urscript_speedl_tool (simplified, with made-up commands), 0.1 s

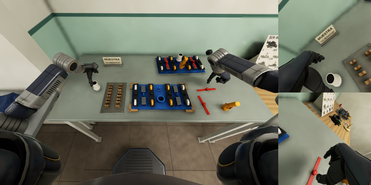R 498 524 459, 0 100 0, 99 0 10, 32, tips 15 14 125, 15 80 126, 6 43 74, -10 40 66, -21 39 60. L -288 493 462, 0 100 -1, -1 -1 -100, 96, tips 15 13 123, 21 -104 125, 4 -106 125, -12 -107 121, -28 -103 103. Base. Head 0 55. Camera 1445, 0 82 57, 100 0 0

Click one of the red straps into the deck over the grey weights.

right: speedl(in_tool([0.000, 0.000, 0.000, 0.00, 0.00, 0.00]), a=5)
right: rq_move(169)
right: set_thumb([0.000, 0.000, 0.000])
right: set_index([0.000, 0.000, 0.000])
right: set_middle([0.000, 0.000, 0.000])
right: set_ring([0.000, 0.000, 0.000])
right: set_little([0.000, 0.000, 0.000])
left: speedl(in_tool([0.000, 0.000, 0.000, 0.00, 0.00, 0.00]), a=5)
left: rq_move(0)
left: set_thumb([0.000, 0.000, 0.000])
left: set_index([0.000, 0.000, 0.000])
left: set_middle([0.000, 0.000, 0.000])
left: set_ring([0.000, 0.000, 0.000])
left: set_little([-0.001, -0.019, -0.015])
set_base([-0.033, 0.026, 0.00])
set_head([0.00, 0.00])
